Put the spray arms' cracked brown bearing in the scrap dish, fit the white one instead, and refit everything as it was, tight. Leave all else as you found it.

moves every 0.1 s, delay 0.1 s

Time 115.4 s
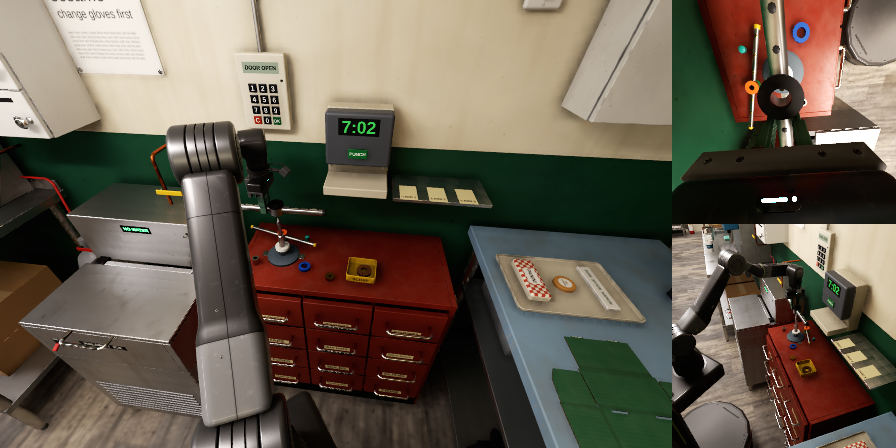C538 R442639443500600500486500401021e448550355

R500539498
R500539499
R500534498
R500526498
R500516498
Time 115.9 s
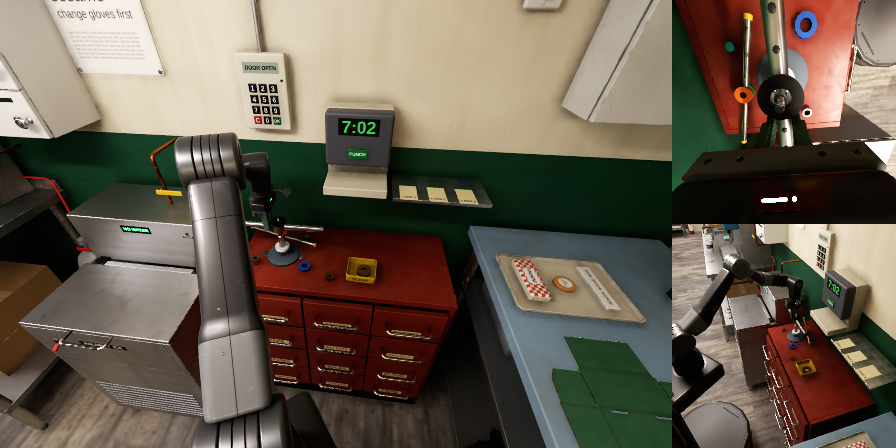C538 R442659443500600500486500401021e447557361

R500510499
R500503499
hold
hold
hold
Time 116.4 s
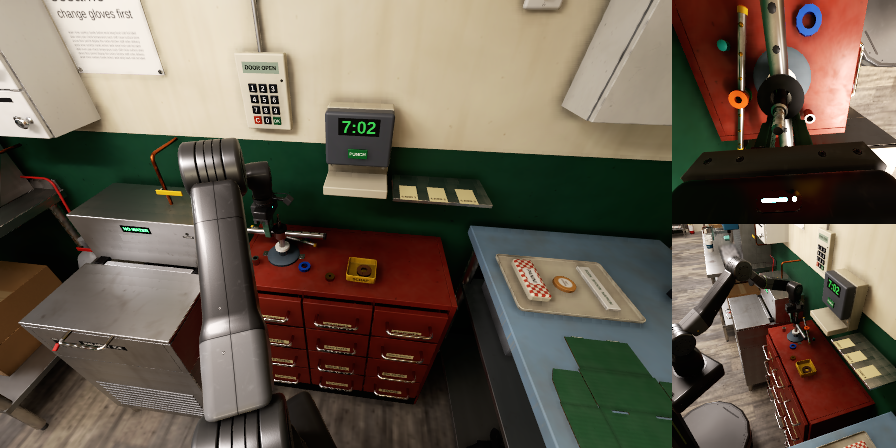C538 R442665443500600500486500401021e446560362

R500508499
R500518499
R500523499
R500521499
R500515499
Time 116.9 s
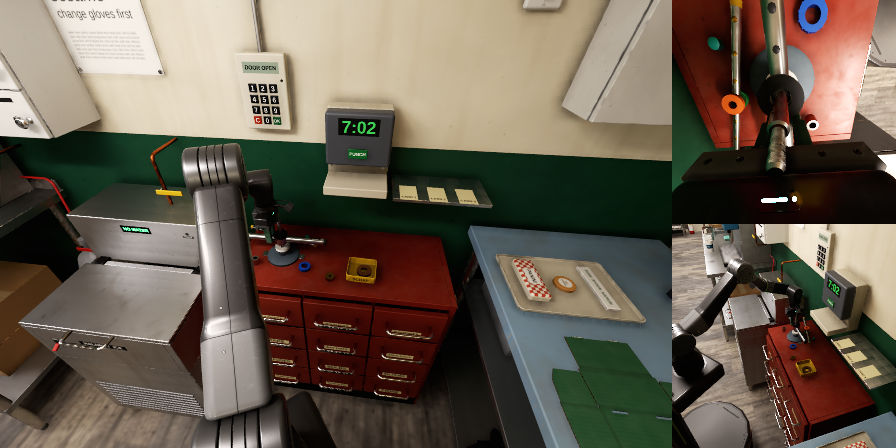C538 R442673443500600500486500401021e446563364

R500508498
R500502498
hold
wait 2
R500500499500500500521
hold
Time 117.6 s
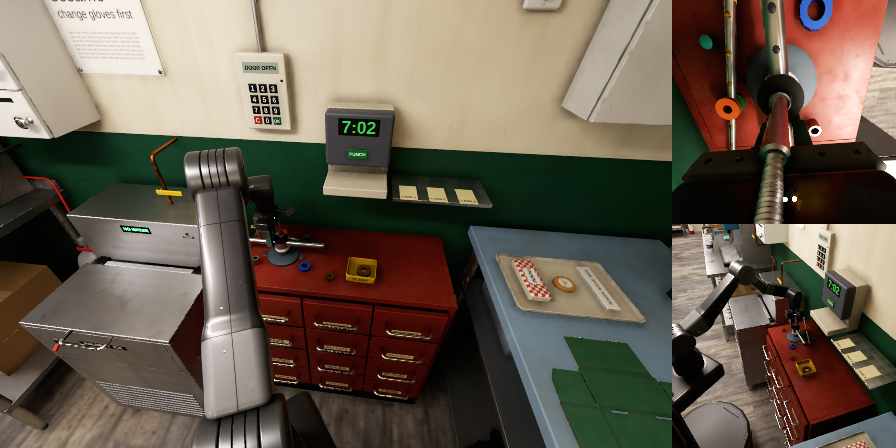C538 R442676443500600500486500401021e445565366

hold
R500500499
hold
hold
R500491499
R500477499
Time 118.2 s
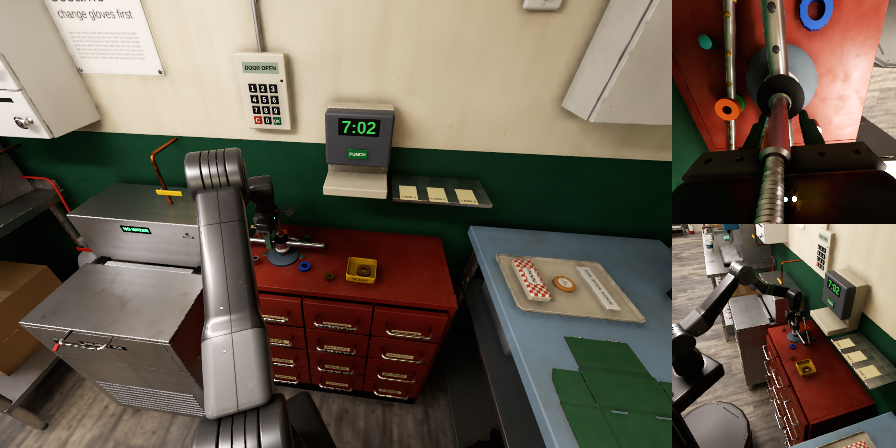C538 R442677443500600500486500401042e445566366

R500465498500497499514
R501460496500491497500
R502458492500484494500
R504457486500477491500
R509463478501473490500
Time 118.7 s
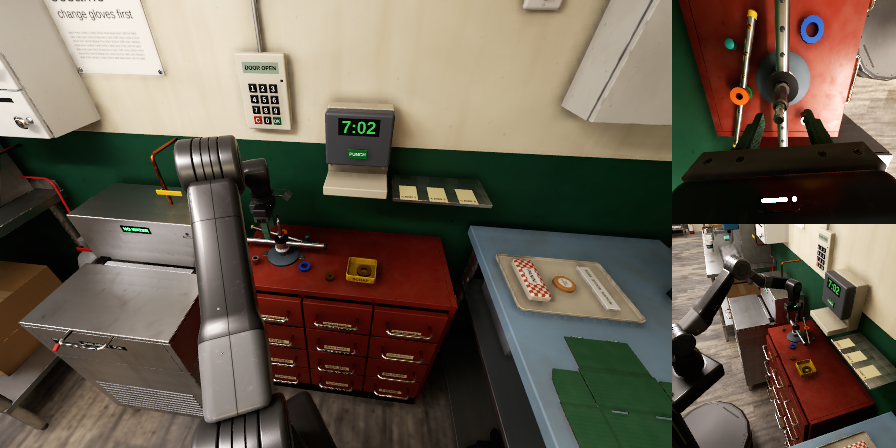C538 R443660442505600500499500400056e445557360

R515474470502472490500
R521490465504472490500
R525506466505473490500
R529522471504476491500
R532534480504479493500
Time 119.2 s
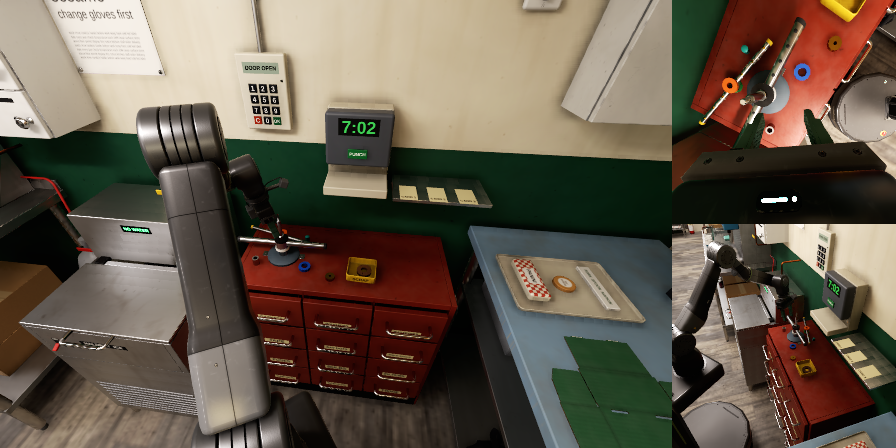C538 R451650427521597512548501412056e447540345

R533543490504483495500
R532548498503488497500
R529547505502493498500
R523541509
R515530508
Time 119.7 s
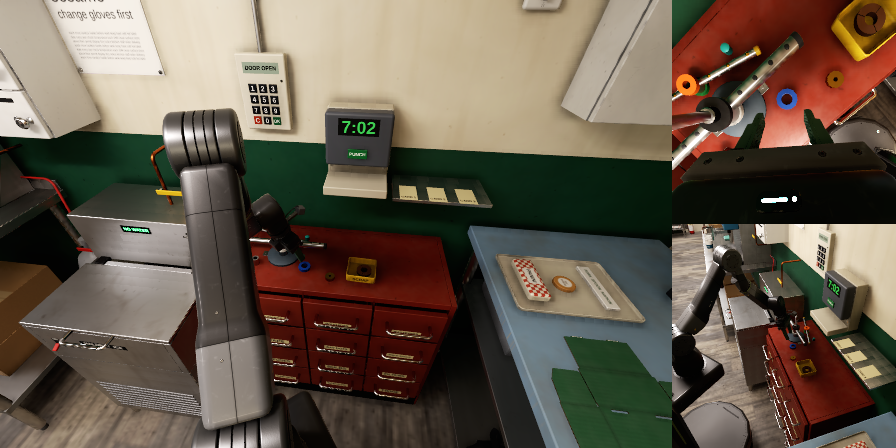C538 R468673423524594524571500429056e452545352

R506517504
R501507500
hold
hold
hold
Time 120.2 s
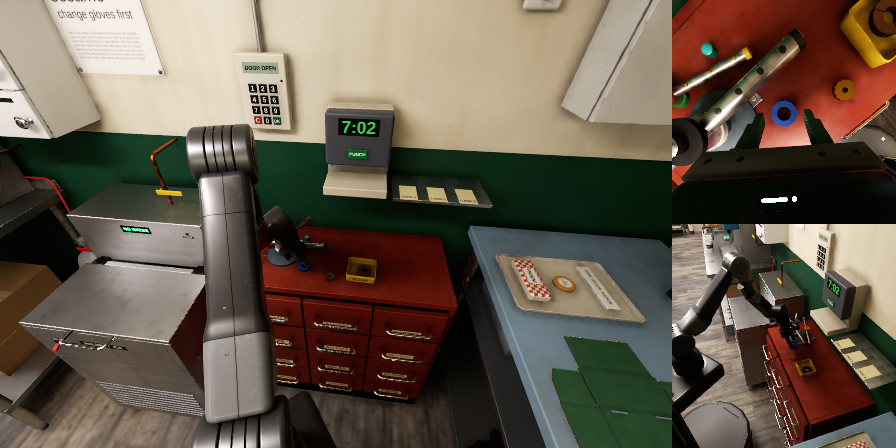C538 R472682425524594524571500429056e454552359

R500507499
R500515499
R500517499
R499512500
R499506499
hold
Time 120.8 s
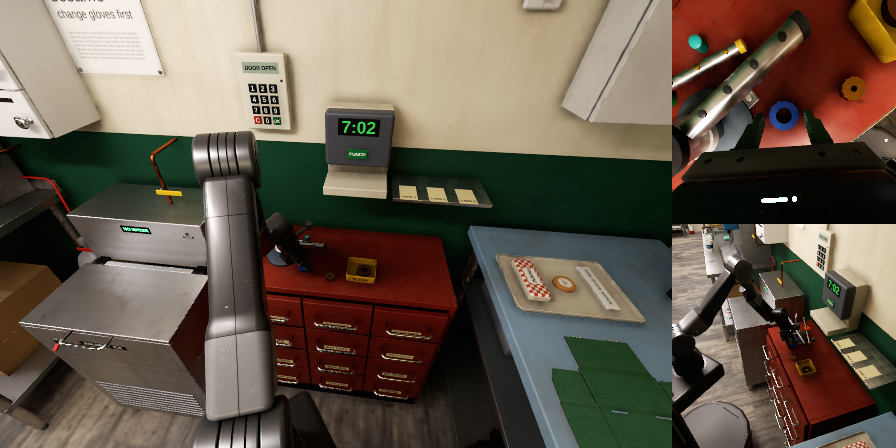C538 R472689425524594524571500429056e453556362

hold
R500498499500500500460
R500499499500500500460
R500499499501500500460
hold
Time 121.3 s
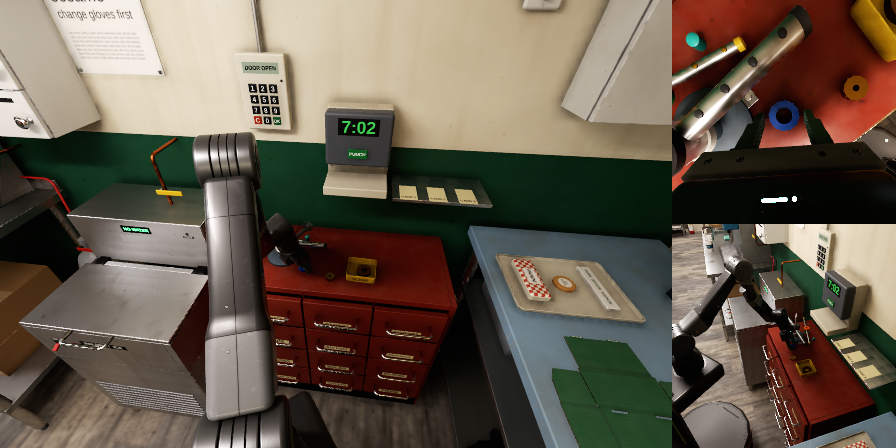C538 R472689425524594524571500429056e453557362

hold
R500499499500500500460
R500499499500500500490
R500499499500500500490
R500499499500500500490
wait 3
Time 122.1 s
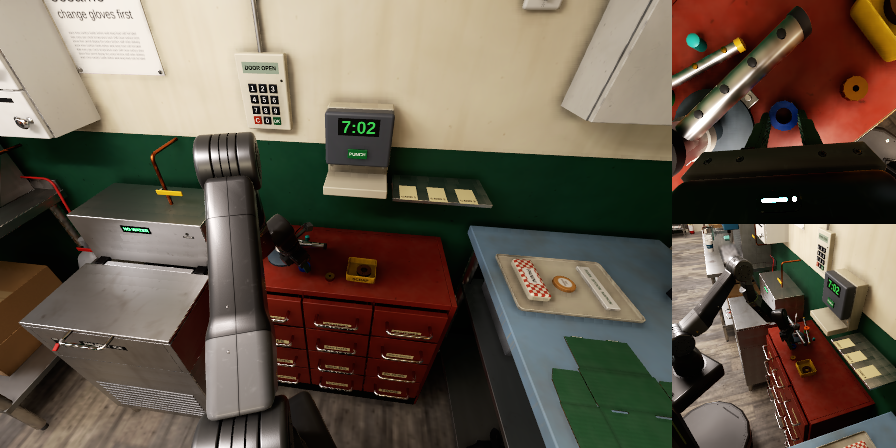C538 R472689425524594524571500429038e453557362

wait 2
R499485499500498500500
R499469499500495500500
R498456500500489500500
R496450501500483500500
R494448503500479500500
R492449505500477499500
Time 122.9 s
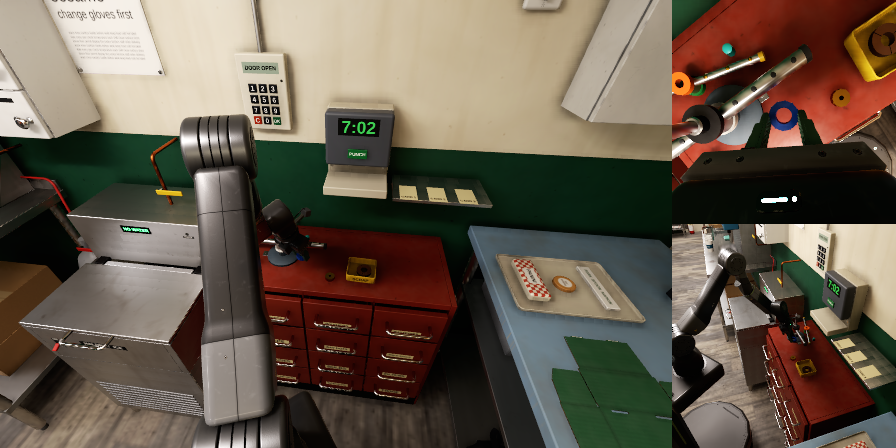C538 R471672426520594528581500441038e455545353

R489451508500475499500
R485452510500474500500
R481455514500474500500
R477459517500476500500
R472468521500480500500
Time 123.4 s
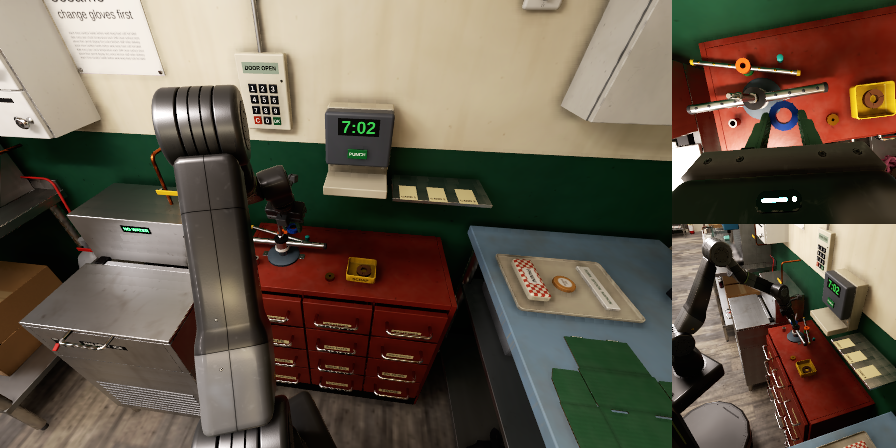C538 R464646431506594534599500483038e457533340

R470478522500484500500
R476492517500489500500
R486503510500494500500
R495507504
R499505500
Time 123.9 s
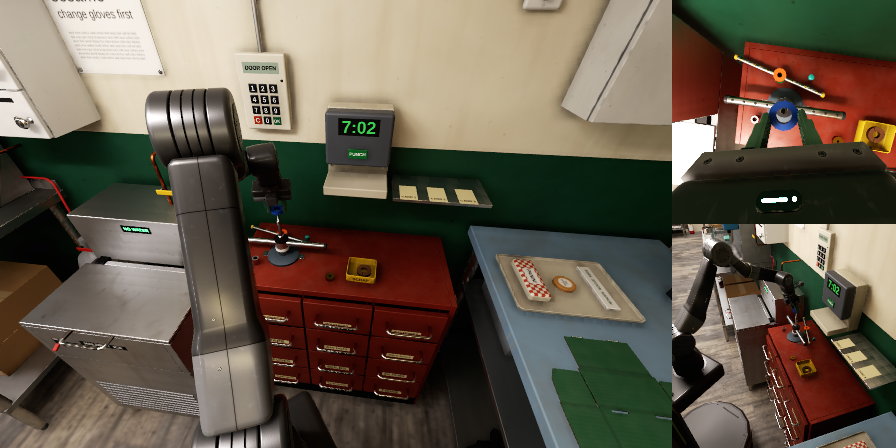C538 R452638441497594534600500509038e454535341

R500503498
hold
hold
R500499499
R500501499
R500514499
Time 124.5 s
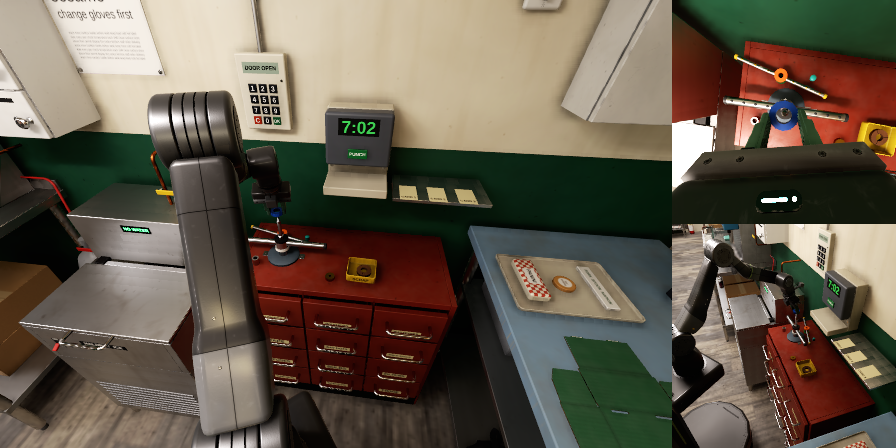C538 R451640441497594534600500509038e454536342

R500528499
R500538500
R500540499
R501535499
R500527499
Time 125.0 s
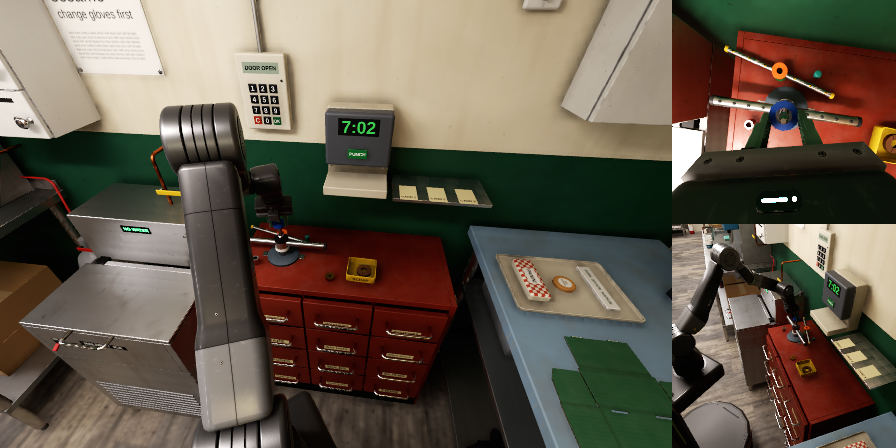C538 R451655441497594534600500509038e452542349

R500518498
R500511498
R500504499
hold
hold
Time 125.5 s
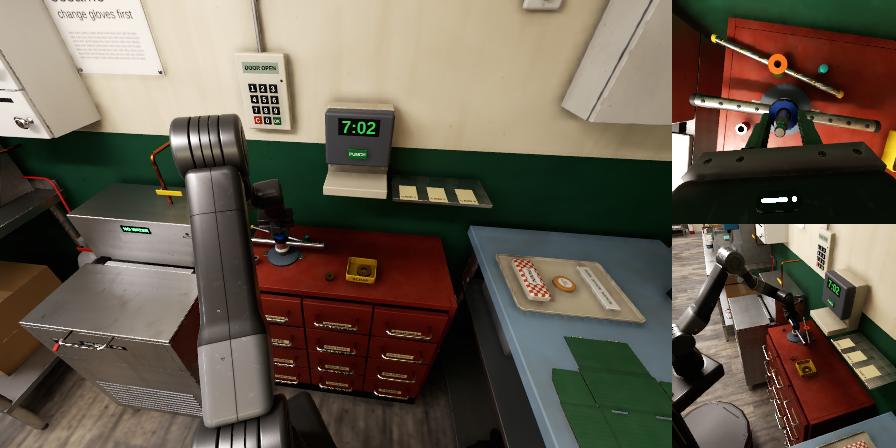C538 R452665441497594534600500509038e452547353

hold
R500501499
R500502499500503500500
R500501499500516500500
R499499499500531500500
R499499499500541500500
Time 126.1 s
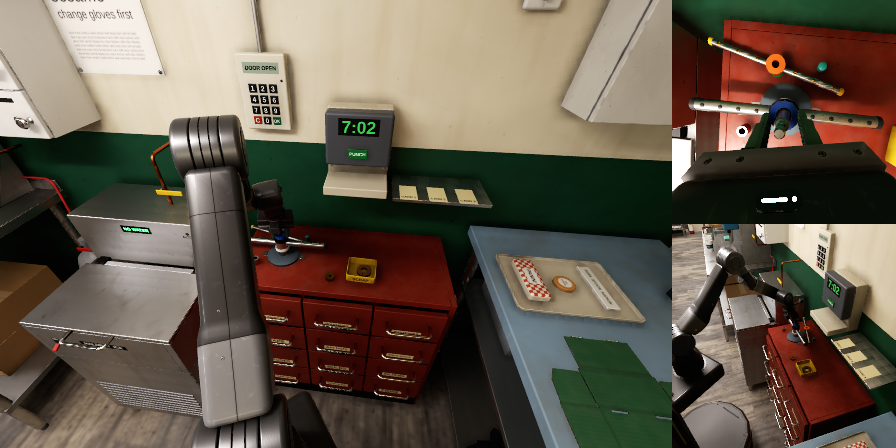C538 R451665441500594534600500499038e450547354

R499499499500545500500
R499499500500549500500
R499499500500553500500
R499499500500556500500
R499499500500557500500
